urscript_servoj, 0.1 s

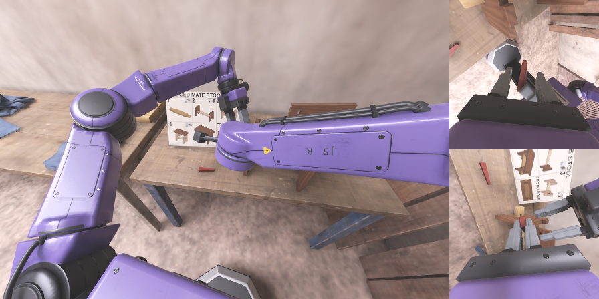R joints 149 5 64 110 73 62 -15, 471 90 297, 73 18 -66, 63 19 75, 11. L joints 119 23 67 62 111 121 -35, 528 85 306, -38 -41 -83, -41 -73 55, 50. Torso joints 663. Base. Head 16 46. Camera 128 23 621, 67 20 -72, 28 -96 0
servoj([2.5923, 0.0930, 1.1257, 1.9249, 1.2700, 1.0893, -0.2607]) # right
rq_move(224) # right
servoj([2.0781, 0.4073, 1.1714, 1.0796, 1.9288, 2.1203, -0.6181]) # left
rq_move(120) # left
set_torso([0.663])
set_base([0.000, 0.000, 0.0000])
set_head([0.2867, 0.7967])

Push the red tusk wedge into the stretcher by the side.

rq_move(255) # right
servoj([2.0800, 0.4445, 1.1963, 1.0779, 1.9244, 2.1476, -0.8053]) # left
set_base([0.000, 0.000, 0.0002])
